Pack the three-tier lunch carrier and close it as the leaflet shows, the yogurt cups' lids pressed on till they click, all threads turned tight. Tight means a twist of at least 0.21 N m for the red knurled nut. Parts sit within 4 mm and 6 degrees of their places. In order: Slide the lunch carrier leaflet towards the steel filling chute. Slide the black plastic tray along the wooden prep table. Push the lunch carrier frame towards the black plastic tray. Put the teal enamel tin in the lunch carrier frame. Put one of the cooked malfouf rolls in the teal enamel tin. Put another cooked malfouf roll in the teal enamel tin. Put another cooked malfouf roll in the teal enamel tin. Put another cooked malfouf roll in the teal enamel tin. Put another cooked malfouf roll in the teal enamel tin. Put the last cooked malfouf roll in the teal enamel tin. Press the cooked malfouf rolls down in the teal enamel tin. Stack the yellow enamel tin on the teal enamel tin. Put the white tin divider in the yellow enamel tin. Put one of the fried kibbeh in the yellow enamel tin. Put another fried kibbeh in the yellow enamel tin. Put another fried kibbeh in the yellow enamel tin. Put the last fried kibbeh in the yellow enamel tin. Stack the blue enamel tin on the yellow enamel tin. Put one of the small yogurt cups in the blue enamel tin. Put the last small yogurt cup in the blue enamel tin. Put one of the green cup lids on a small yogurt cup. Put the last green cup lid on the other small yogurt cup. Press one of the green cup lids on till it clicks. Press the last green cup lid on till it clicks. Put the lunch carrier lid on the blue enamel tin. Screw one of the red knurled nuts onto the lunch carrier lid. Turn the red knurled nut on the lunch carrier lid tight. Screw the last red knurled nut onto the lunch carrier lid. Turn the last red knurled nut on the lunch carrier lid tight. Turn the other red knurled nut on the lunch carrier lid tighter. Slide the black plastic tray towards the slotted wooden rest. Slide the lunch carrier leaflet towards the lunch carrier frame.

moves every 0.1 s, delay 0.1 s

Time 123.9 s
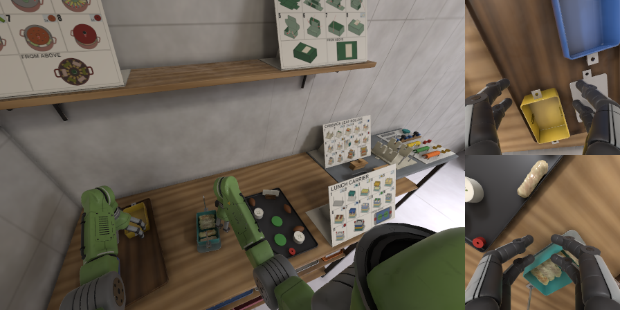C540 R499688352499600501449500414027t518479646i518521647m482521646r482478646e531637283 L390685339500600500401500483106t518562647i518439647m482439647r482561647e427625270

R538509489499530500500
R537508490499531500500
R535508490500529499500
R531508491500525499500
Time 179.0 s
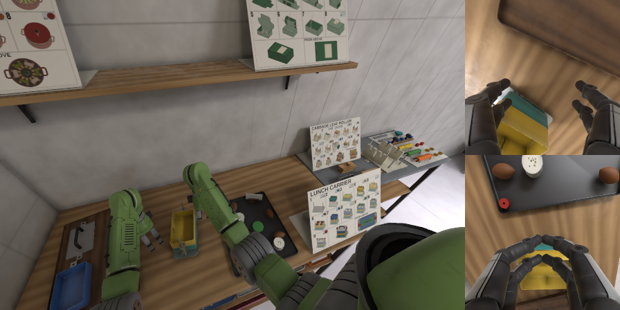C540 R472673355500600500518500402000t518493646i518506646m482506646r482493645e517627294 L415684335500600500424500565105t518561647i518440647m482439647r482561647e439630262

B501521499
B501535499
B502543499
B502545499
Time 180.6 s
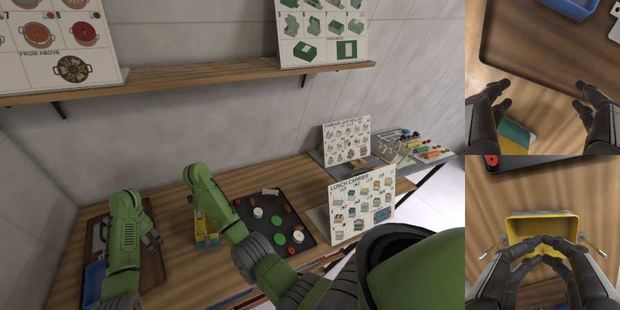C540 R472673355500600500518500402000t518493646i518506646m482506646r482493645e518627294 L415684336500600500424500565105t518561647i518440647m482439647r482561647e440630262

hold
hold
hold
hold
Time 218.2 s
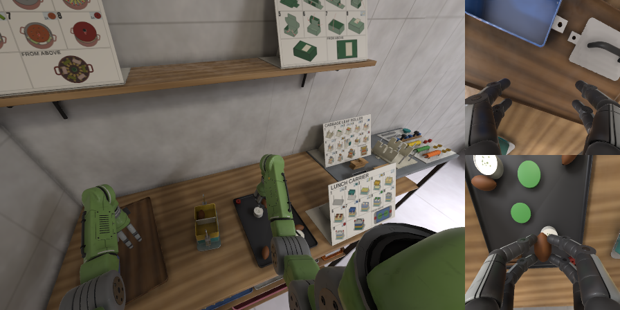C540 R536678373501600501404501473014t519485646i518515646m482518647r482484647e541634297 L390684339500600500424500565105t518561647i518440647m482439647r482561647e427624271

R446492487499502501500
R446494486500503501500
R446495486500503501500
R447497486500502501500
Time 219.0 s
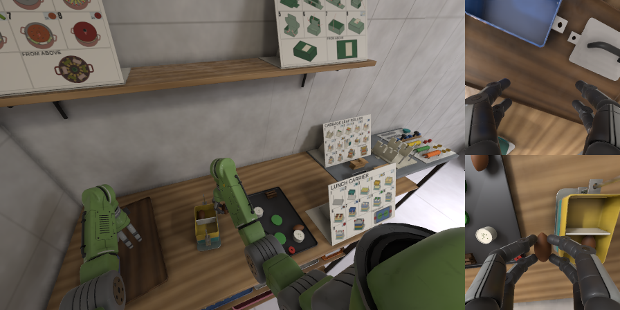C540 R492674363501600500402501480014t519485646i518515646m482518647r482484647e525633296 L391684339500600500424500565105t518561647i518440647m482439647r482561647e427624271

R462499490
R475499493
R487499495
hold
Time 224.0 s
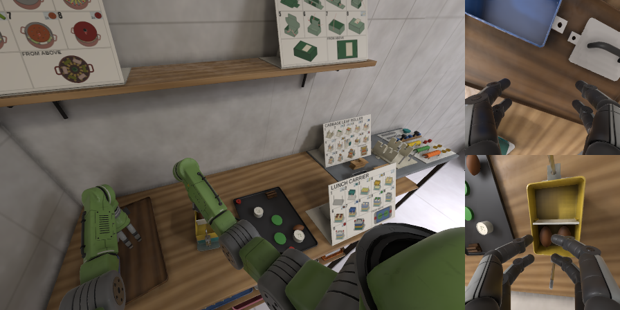C540 R475672364522597504404522486028t519478647i518522647m482522647r482478646e509624302 L391684339500600500424500565105t518561647i518440647m482439647r482561647e427624271

R529496480499504504500
R539502473499505505500
R544506470499506505500
R543514470499507505500
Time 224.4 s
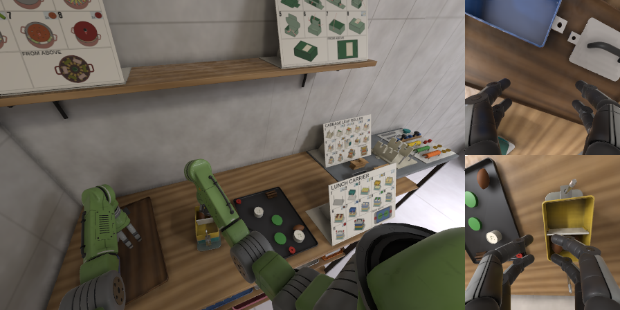C540 R486669357516599504402516491028t519478647i518522647m482522647r482478646e519629293 L391684339500600500424500565105t518561647i518440647m482439647r482561647e427624270

R540523472499507505500
R537530474499507505500
R535532476498507506500
R532530478498506505500
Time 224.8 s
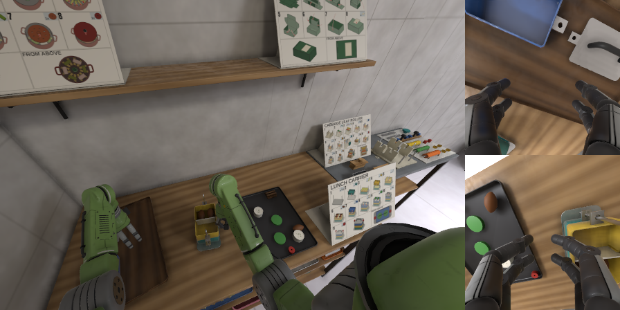C540 R504679344506600502400506502028t519478647i518522647m482522647r482478646e535643276 L390684340500600500424500565105t518561647i518440647m482439647r482561647e427624271

R528526480499505504500
R520518485500504503500
R513511490
R506505495499501501500
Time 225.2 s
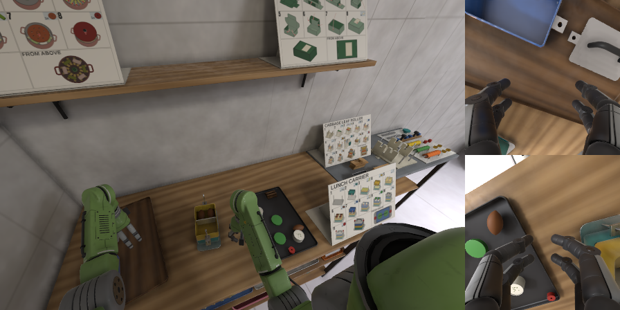C540 R514689337500600501400500508028t519478647i518522647m482522647r482478646e541647267 L390684340500600500424500565105t518561647i518440647m482439647r482561647e427624271

Re502485496
hold
hold
hold
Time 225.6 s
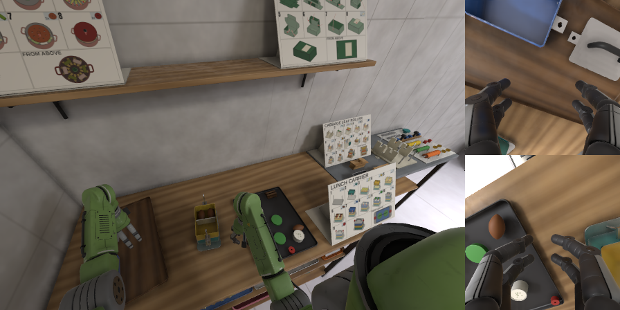C540 R515690336500600500400500509028t519478647i518522647m482522647r482478646e541648266 L390684340500600500424500565105t518561647i518440647m482439647r482561647e427624271

hold
B498500495
B494498481
B490496464
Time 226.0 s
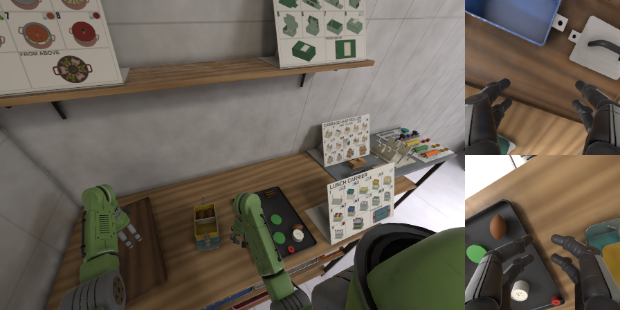C540 R515690336500600500400500509028t519478647i518522647m482522647r482478646e541648266 L391684339500600500424500565105t518561647i518440647m482439647r482561647e427624270

B486495452
B485495451
B488496460
B494497477
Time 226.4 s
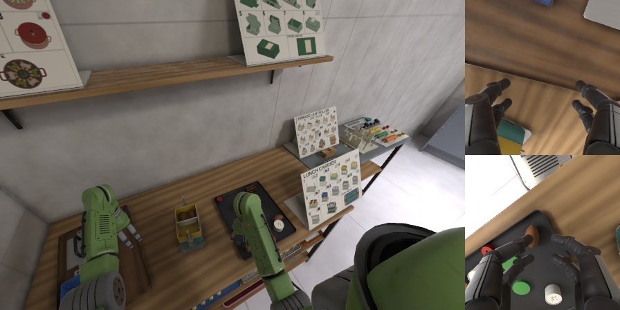C540 R515690335499600500400499509028t519478647i518522647m482522647r482478646e540648267 L390684339500600500424500565105t518561647i518440647m482439647r482561647e425624270

hold
R495500501500500499500
hold
hold
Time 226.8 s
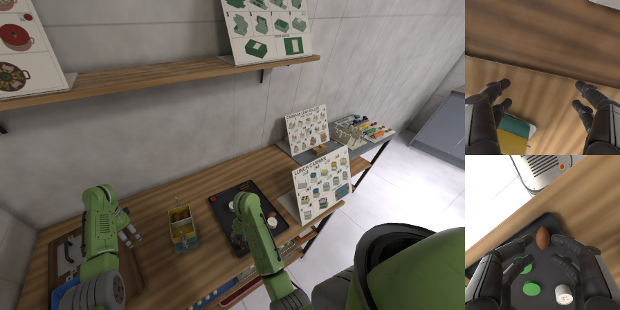C540 R515690336500600500400500509028t519478647i518522647m482522647r482478646e541648266 L390684340500600500424500565105t518561647i518440647m482439647r482561647e427624271

hold
hold
hold
R501500500
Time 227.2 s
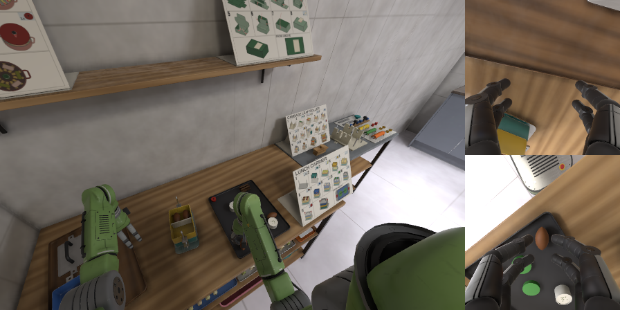C540 R515690335500600500400500509028t519478647i518522647m482522647r482478646e541648266 L390684340500600500424500565105t518561647i518440647m482439647r482561647e426624271

hold
hold
hold
hold
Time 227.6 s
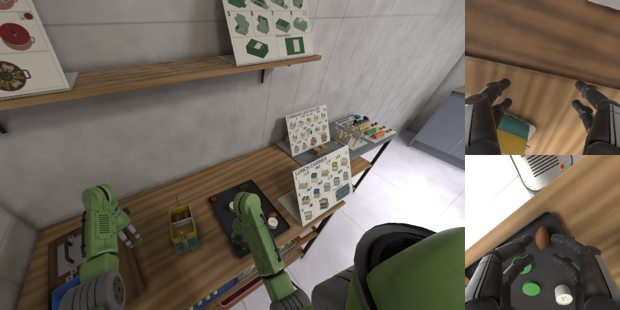C540 R515690335500600500400500509028t519478647i518522647m482522647r482478646e542648265 L391684339500600500424500565105t518561647i518440647m482439647r482561647e427624271

hold
hold
hold
Rt499498500i500502500m500502500r500498500
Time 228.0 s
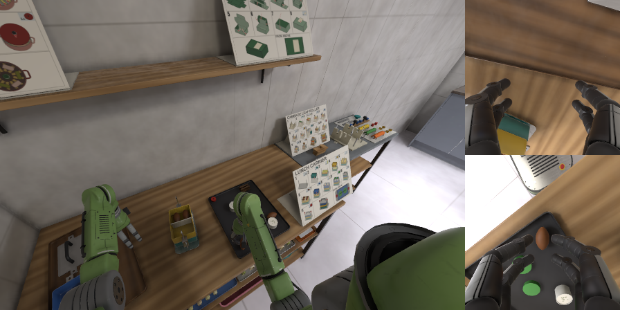C540 R515690336500600500400500509028t519478647i518522647m482522647r482478646e541648266 L390684340500600500424500565105t518561647i518440647m482439647r482561647e427624271

hold
R500499499
Rt500499500
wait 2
R501505499
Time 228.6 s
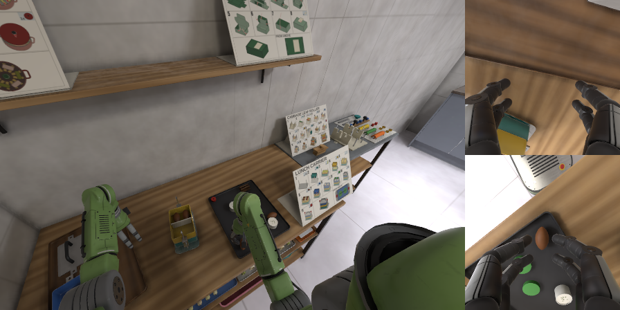C540 R515690335500600500400500509032t518476647i518524647m482524647r482476646e541648266 L390684340500600500424500565105t518561647i518440647m482439647r482561647e427624271

R500511499500501500500
R500519499500502500500
R501524499501502500500
R501520499
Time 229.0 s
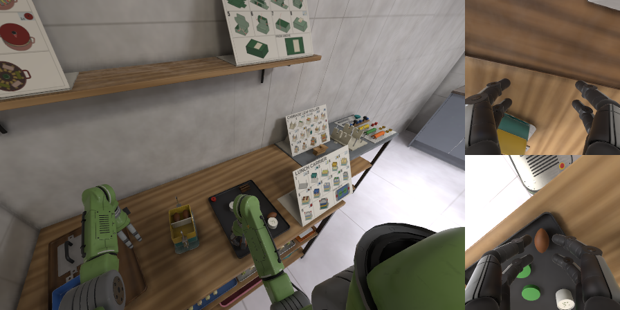C540 R515695335500600499401500511032t518476647i518524647m482524647r482476646e542649265 L390684340500600500424500565105t518561647i518440647m482439647r482561647e427624271

R501512499
R501505499
hold
hold
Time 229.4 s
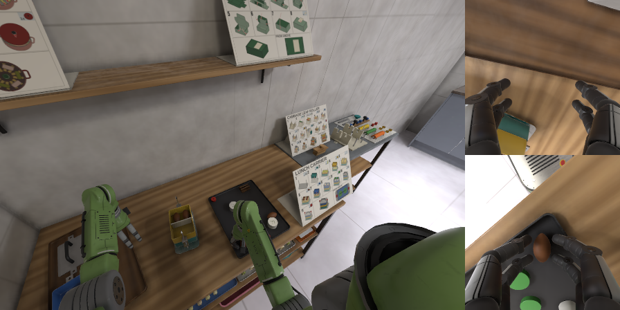C540 R515701335500600500401500512032t518476647i518524647m482524647r482476646e542650264 L390684340500600500424500565105t518561647i518440647m482439647r482561647e427624271

Rt500503500i500497500m500496500r500502500
Rt500505500i500495500m500494500r500505500
Rt500505500i500495500
Rt500505500i500495500m500494500r500505500
Rt500505500i500495500m500494500r500505500
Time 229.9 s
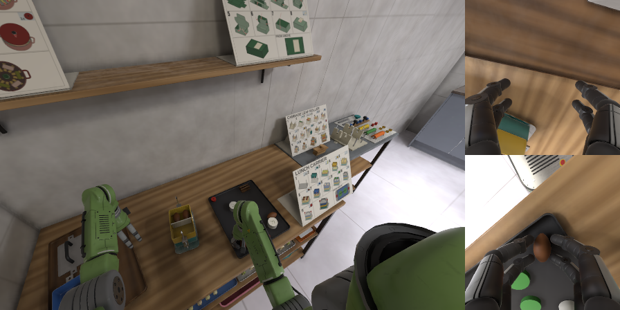C540 R515701335500600500401500512024t518480647i518520647m482519647r482479646e542650263 L390684340500600500424500565105t518561647i518440647m482439647r482561647e427624271

Rt500505500i500495500m500497499r500505500
Rt500505500i500495500m500499499r500499500
Rt500499500i500494500r500499500
Rt500503499i500495498m500492498r500506498
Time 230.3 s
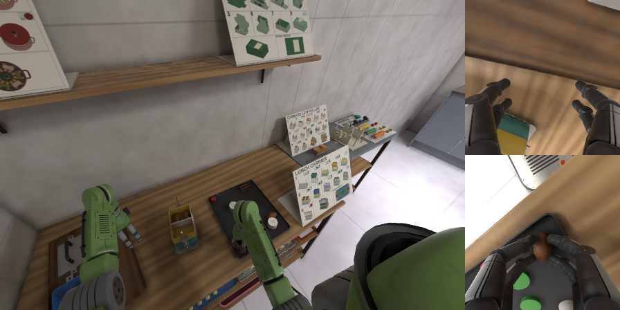C540 R515701336500600500401500512015t518485647i518515647m482518647r482481647e542650264 L390684340500600500424500565105t518561647i518440647m482439647r482561647e427624271

Rt500504498i500494497m500490497r500509497
R500499499i500497498m500493498r500508498
R500494499
R501486499
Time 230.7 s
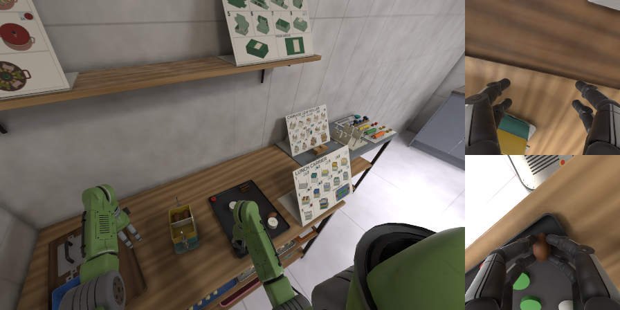C540 R515701335500600500401500512014t518485647i518514647m482516647r482482647e542650264 L390684340500600500424500565105t518561647i518440647m482439647r482561647e427624271

R500474500i500496498
R497464502
R487465507499498500500
R476472512499496500500t500505498i500494498m500492497r500508497
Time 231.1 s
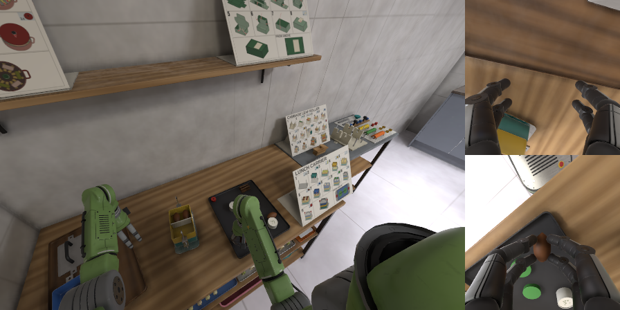C540 R514691336500600501401500512014t518485647i518515646m482516647r482482647e541648266 L390684340500600500424500565105t518561647i518440647m482439647r482561647e427624271

R465477519500495500500
R458480523500494500500
R455481524500493500500
R456481523500494500500
